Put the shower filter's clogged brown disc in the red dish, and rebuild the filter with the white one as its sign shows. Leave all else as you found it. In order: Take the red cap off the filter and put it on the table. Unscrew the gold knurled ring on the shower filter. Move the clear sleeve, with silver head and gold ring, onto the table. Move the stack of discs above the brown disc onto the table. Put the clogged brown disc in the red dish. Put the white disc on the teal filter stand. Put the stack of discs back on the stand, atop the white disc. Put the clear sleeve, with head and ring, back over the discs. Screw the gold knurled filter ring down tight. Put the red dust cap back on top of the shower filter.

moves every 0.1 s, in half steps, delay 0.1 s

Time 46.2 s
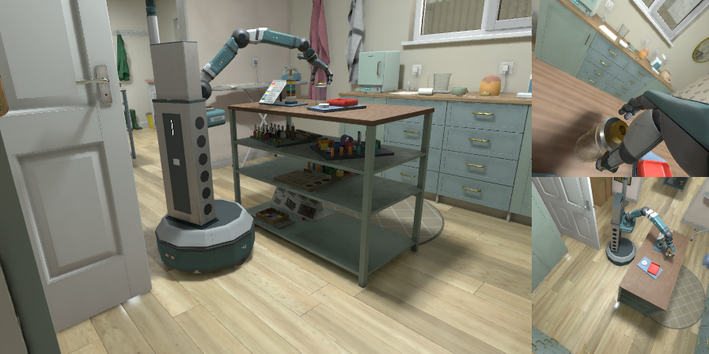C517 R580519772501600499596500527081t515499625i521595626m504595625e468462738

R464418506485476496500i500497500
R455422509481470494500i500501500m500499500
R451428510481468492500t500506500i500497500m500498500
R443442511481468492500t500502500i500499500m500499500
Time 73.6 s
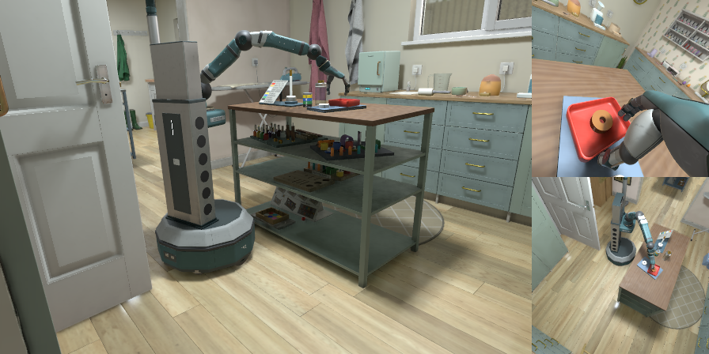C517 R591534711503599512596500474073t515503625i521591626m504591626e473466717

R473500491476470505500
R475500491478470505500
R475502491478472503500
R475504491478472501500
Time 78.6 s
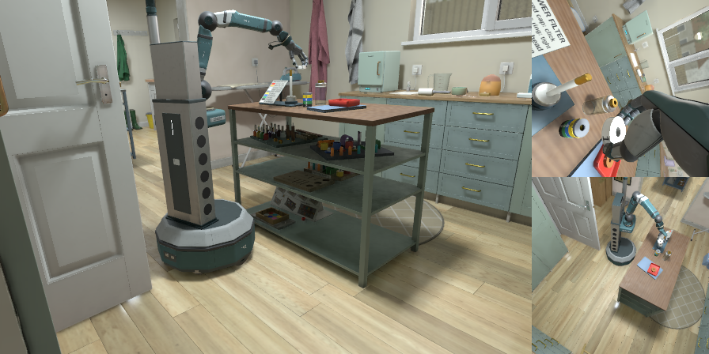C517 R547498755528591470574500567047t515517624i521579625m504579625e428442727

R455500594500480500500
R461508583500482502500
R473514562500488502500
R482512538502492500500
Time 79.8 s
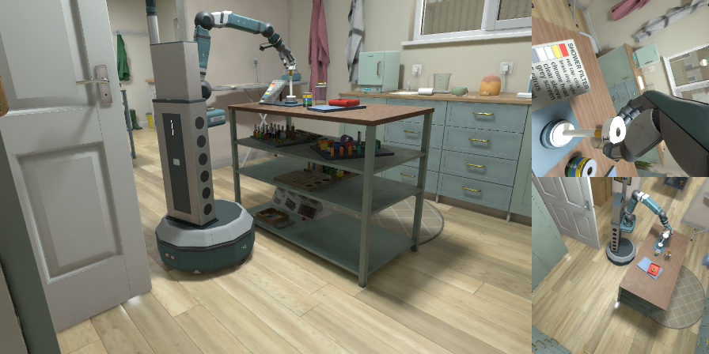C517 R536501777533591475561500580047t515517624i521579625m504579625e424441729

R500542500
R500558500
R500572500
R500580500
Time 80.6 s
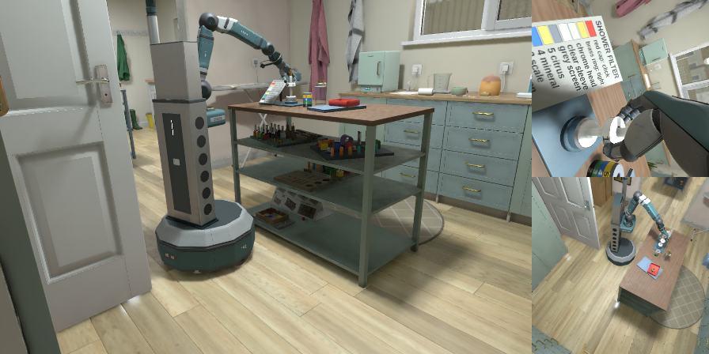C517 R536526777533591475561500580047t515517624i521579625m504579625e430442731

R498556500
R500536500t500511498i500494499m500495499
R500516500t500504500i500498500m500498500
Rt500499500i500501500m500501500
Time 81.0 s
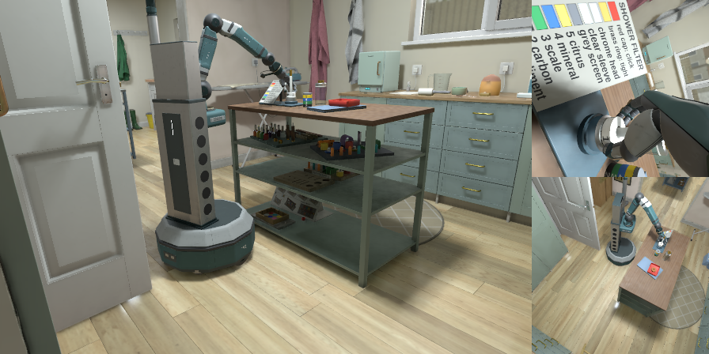C517 R536538777533591475561500580047t515517624i521579625m504579625e435444734

Rt500497500i500503500m500503500
Rt500495500i500505500m500505500
Rt500486500i500514500m500514500
Rt500488500i500510500m500510500
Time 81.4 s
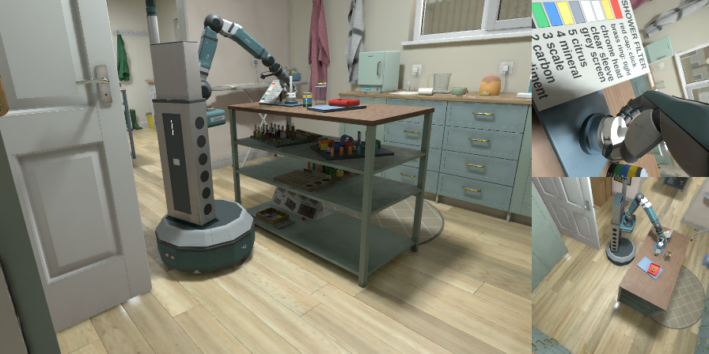C517 R536539777533591475561500580055t515513624i521583625m504583625e435444734

Rt500492500i500506500m500506500
hold
hold
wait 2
R500484500
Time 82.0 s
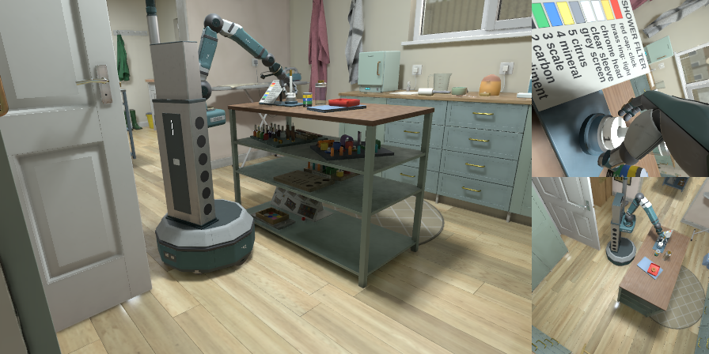C517 R536539777533591475561500580074t515503624i521591625m504591625e435444734

R500464500
R500436500
R500416500
R500402500
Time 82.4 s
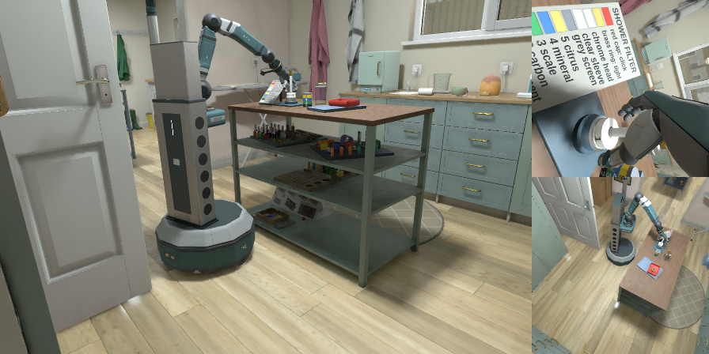C517 R536529777533591475561500580074t515503624i521591625m504591625e430443731

R500396500
R500398500
R502408498
R505430493500502500500
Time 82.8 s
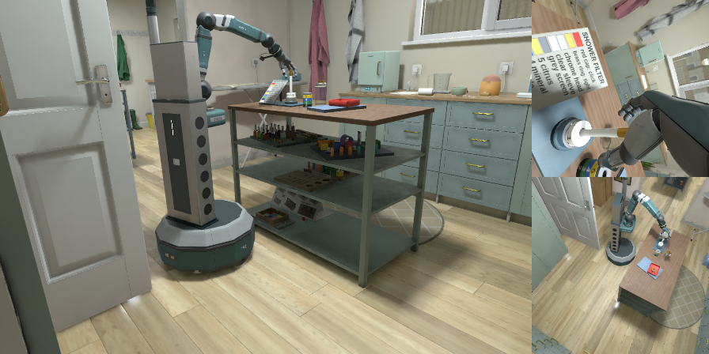C517 R536511777533591475561500580074t515503624i521591625m504591625e426442729

R514452486500504500500
R529472470500508500500
R543488455500512500500
R554500443500514500500
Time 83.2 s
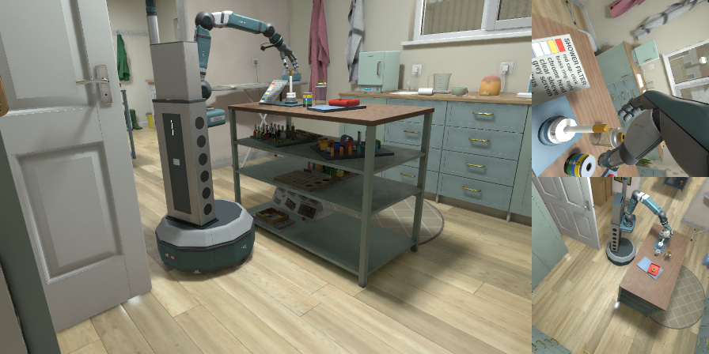C517 R540499773532591474564500577074t515503624i521591625m504591625e427442729

R557510439500516500500
R554532441500514500500
R548556448500512500500
R539578457500510500500
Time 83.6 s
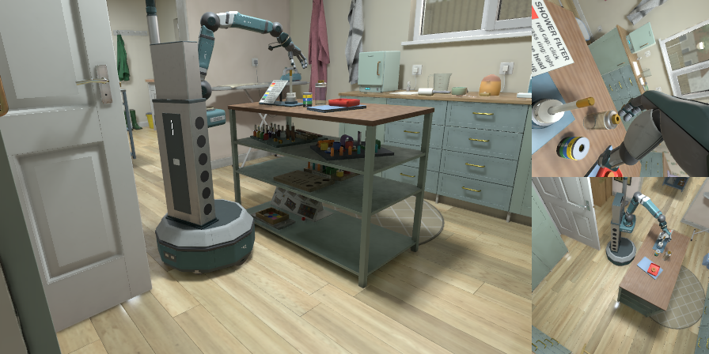C517 R550502763528592471571500571074t515503624i521591625m504591625e433443730

R530594466500508500500
R523598473
R518590478500504498500
R512570484
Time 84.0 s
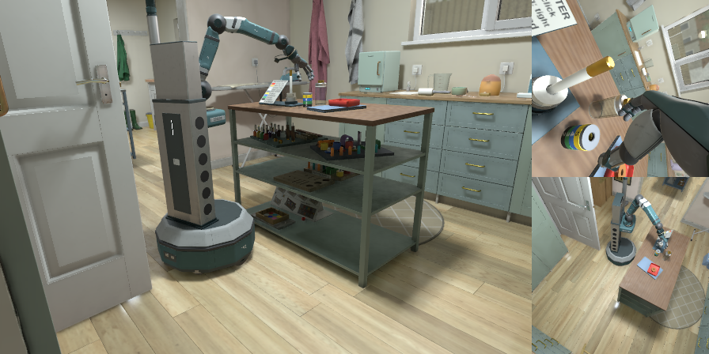C517 R557522755526591469575500566074t515503624i521591625m504591625e443446730

R507546491
R502524498
R500506500500500500500
hold
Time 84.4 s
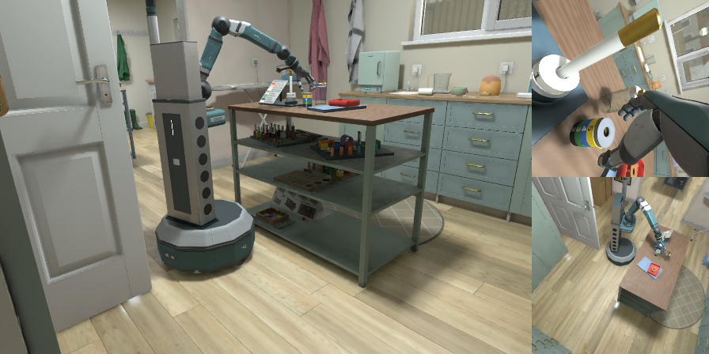C517 R558531754527591469576500565074t515503624i521591625m504591625e445447731

R500500500
R500502500
R500516500
R500532500
R500552500
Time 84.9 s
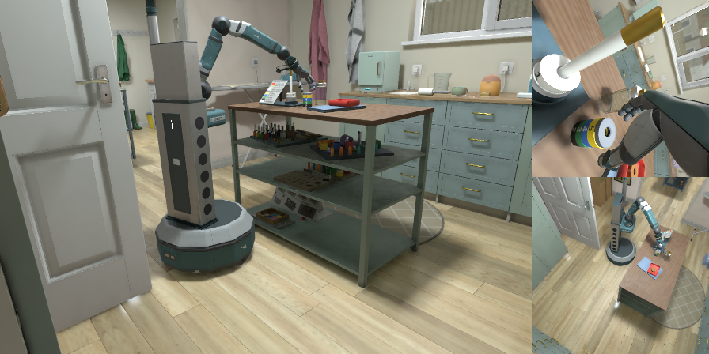C517 R558532754527591469576500565074t515503624i521591625m504591625e446447731

R500566502
R500570502
R500568502t500505500i500495500m500495500
R498552500
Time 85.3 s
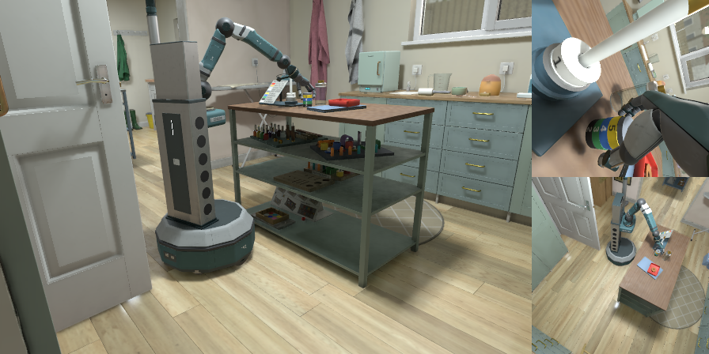C517 R558546754527591469576500565073t515503624i521591625m504591625e452451732

R498534500i500495500m500495500
R500516500t500501500i500499500m500499500
R500506502t500506500i500495500m500498500
Rt500502500i500498500m500499500
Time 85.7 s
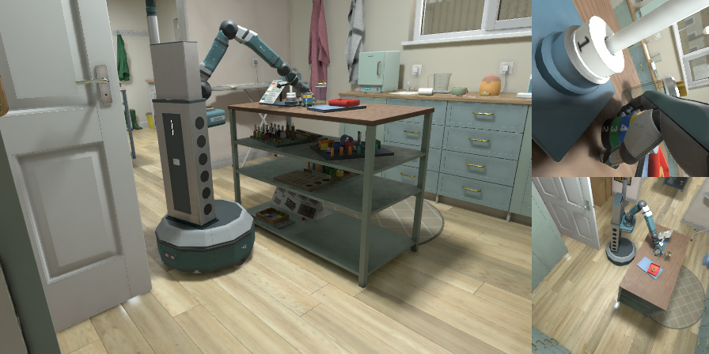C517 R558552754527591469576500565064t515507624i521586625m504586625e454452733

Rt500508500i500494500m500496500
Rt500504500i501495500m500495500
Rt500504500m500495500
Rt500498500i501495500m500495500
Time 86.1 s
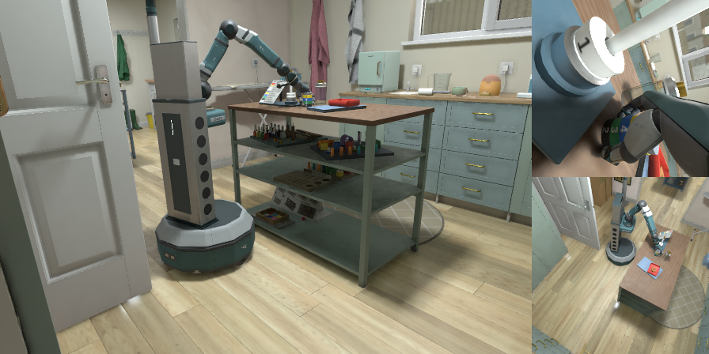C517 R558552754527591470576499565054t515513625i520583625m504582625e454452733

Ri501495500m500495500
Rm500495500
Ri501495500m500495500
Rm500501500
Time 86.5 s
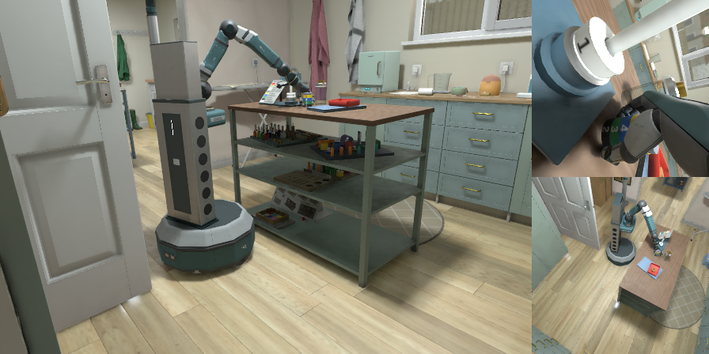C517 R558552754527591470576499565053t515511625i521581625m504577625e454452733

Ri500495500
Rt500503500i500499500m500498500
Rt500509499i500495500m500495499
Rt501515498i500492499m500493498
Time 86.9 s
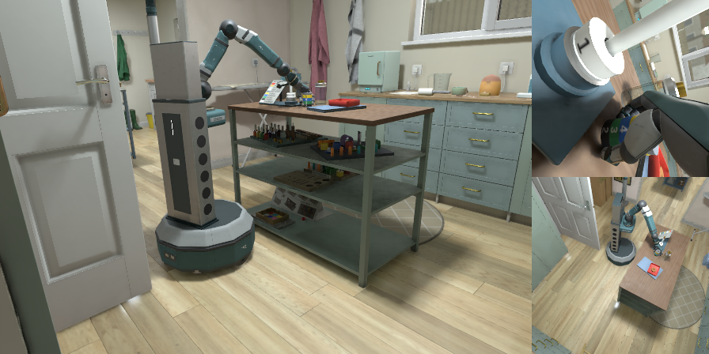C517 R558552754527591470576499565051t515511625i520580625m504576626e454452733

Rt501516498i500490499m500494498
Rt500516498i500489499m500491498
R500500496m500490498
R500498496m500489498
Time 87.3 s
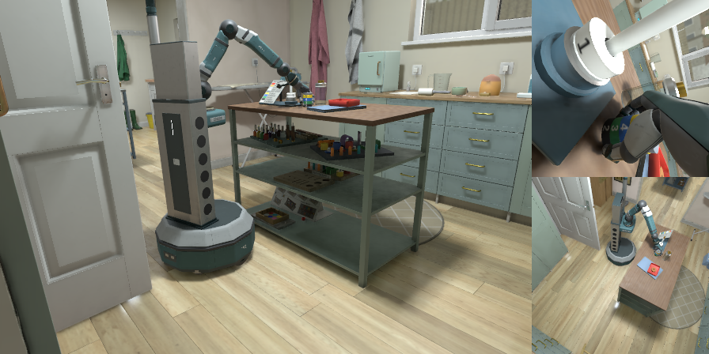C517 R558552754527591470576499565046t516515624i520577625m504576625e454452733

R500488496
R500474498
R500452500
R498438502
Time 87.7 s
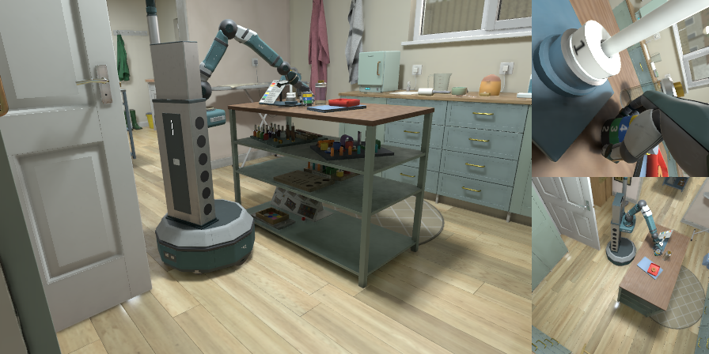C517 R558550754527591469576500565046t516514624i520575625m503575626e453451733

R496424504500498500500
R493416507
R491412509500498500500
R491412509500498500500
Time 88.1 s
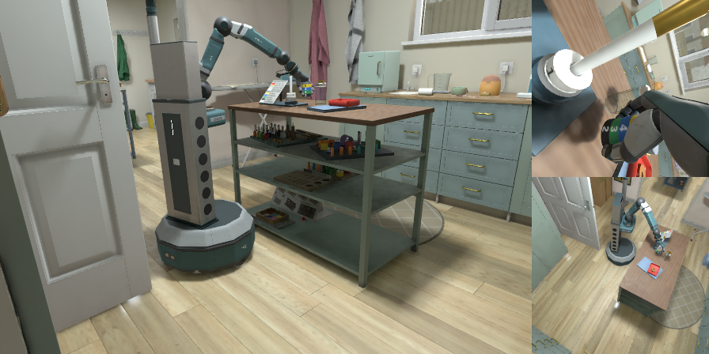C517 R557535755527591469575500566046t516514624i520575625m503575626e446448731

R493412509500498500500
R491414509500498500500
R489414511500498500500
R487414512500496500500
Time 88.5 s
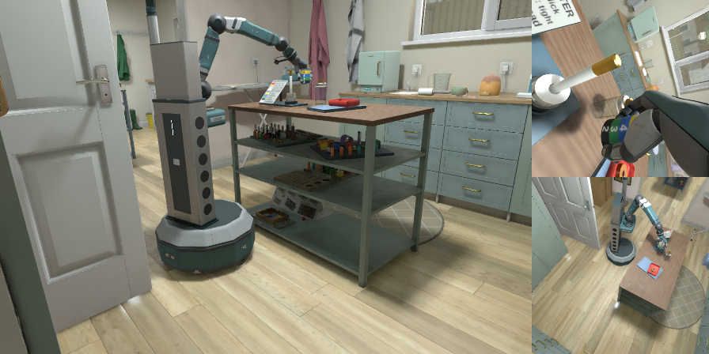C517 R556517757528591470574500567046t516514624i520575625m503575626e439445730

R484422518500496500500t498516498i500493499m501491498
R479432523500494500500
R473450529500492502500
R468466536500492500500
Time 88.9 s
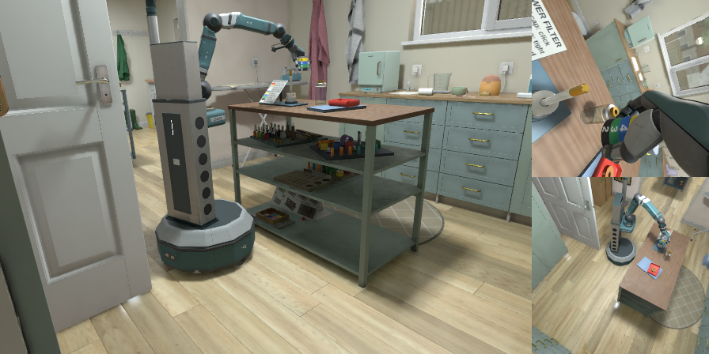C517 R551499761529591471572500570046t514514624i521575625m504575626e433443729

R459486545500490500500
R452498552500488500500
R450504554500486500500
R455506550500488500500
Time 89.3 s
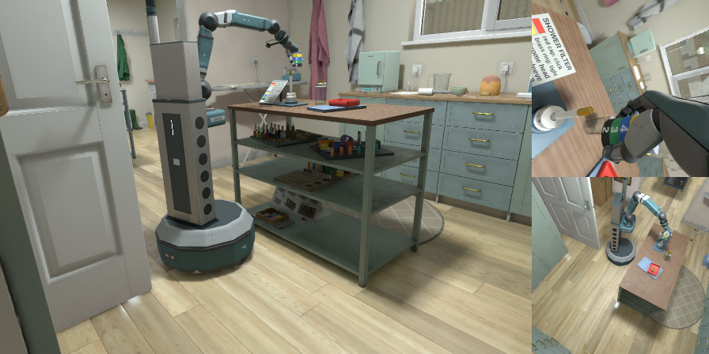C517 R544497769531591473567500575046t514514624i521575625m504575626e428442729

R466510538500490502500t501517498
R475510527500494502500
R488508516500496500500
hold
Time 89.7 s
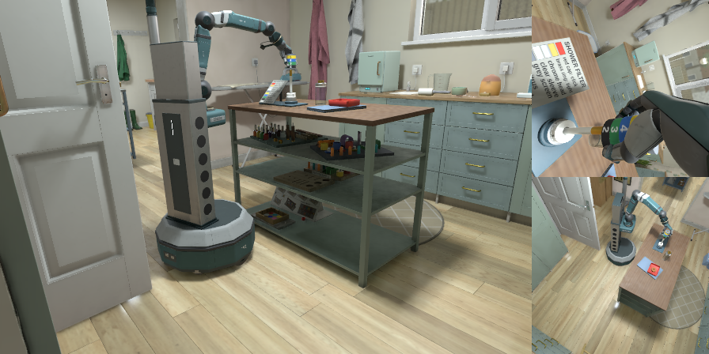C517 R536499777532591475561500579046t515514625i521575625m504575626e424441729

hold
hold
R498504502
R498508504
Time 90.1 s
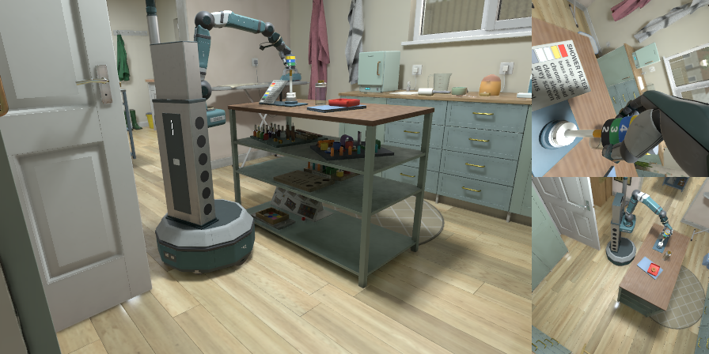C517 R536499778533591475560500580046t515514625i521575625m504575626e424441729

R498516502
R500524500
R500530500
R500536500
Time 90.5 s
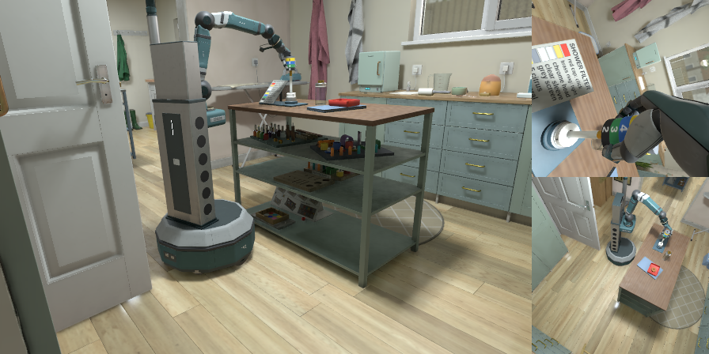C517 R536503778533591476560500580046t515514625i521575625m504575626e425441729

R500538500
R498540500
R500538500
R500538500
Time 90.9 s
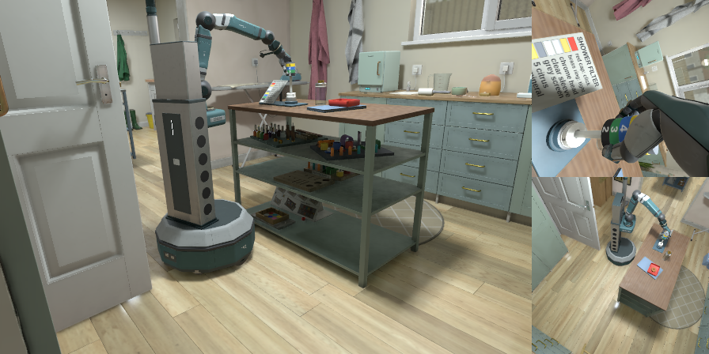C517 R536511778532591476560500580046t515514625i521575625m504575626e426442730

R500540500
R500540500
R500540500
R500538500
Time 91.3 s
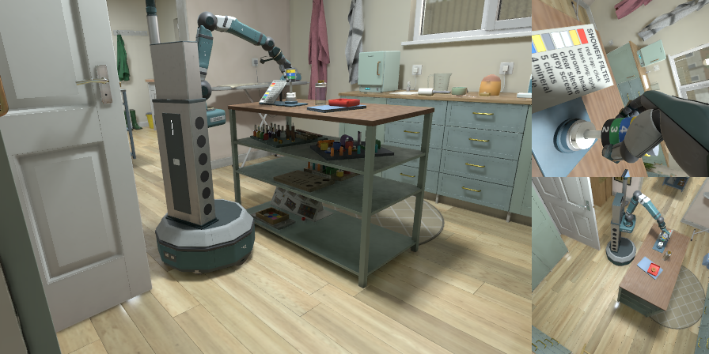C517 R536519778533591476560500580046t515514625i521575625m504575626e428442731

R498538500
R498538500
R500540500
R500538500
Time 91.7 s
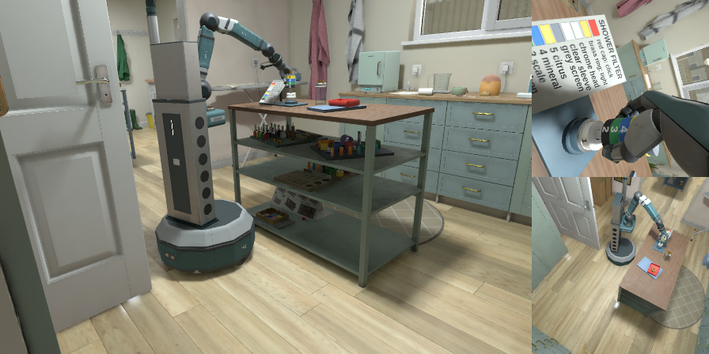C517 R536528778532591476560500580046t515514625i521575625m504575626e431443732

R500530500
R498522500t501512498i500494499m500493498
R500512500t500504500i500498500m500498500
Rt500499500i500501500m500501500
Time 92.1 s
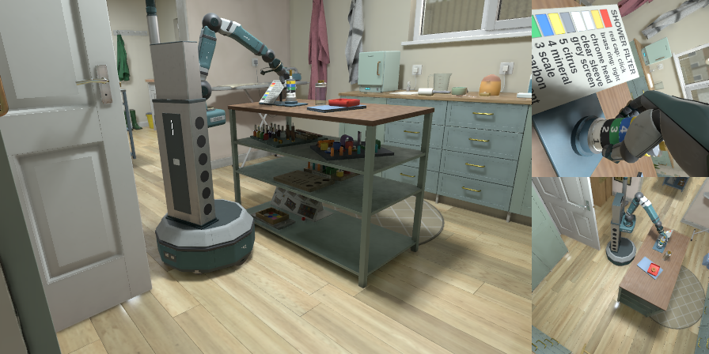C517 R536534778533591476560500580046t515514624i521575625m504575626e433443733

Rt500497500i500504500m500504500
Rt500496500i500505500m500505500
R500500500t500486500i500515500m500517499
Rt500490500i500513500m500514499
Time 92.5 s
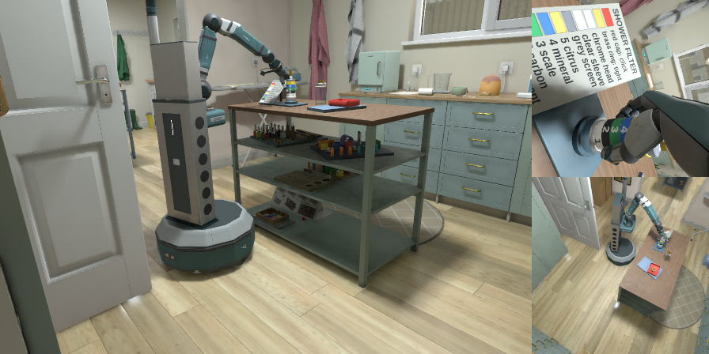C517 R536534778533591476560500580054t515510625i521580625m504579626e433443733

Rt500494500i500509500m500509500
Rm500502500
Rt500501500
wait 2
R500484500
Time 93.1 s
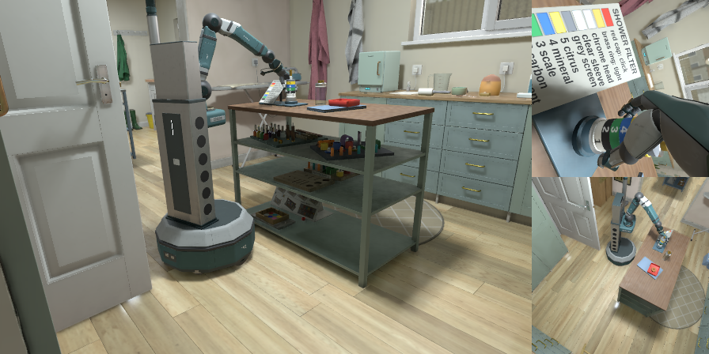C517 R536534778533591476560500580074t515502625i521591626m504591626e433443733

R500462500
R500434500
R500414500
R500398500
